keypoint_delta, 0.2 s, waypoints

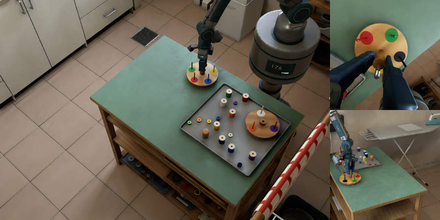R 153 1434 1314, 1 100 0, 26 -1 97, 26. Base. Camera 2331, -3 81 58, 100 4 0

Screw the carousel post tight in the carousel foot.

R505500497485501516514501483 B500500500
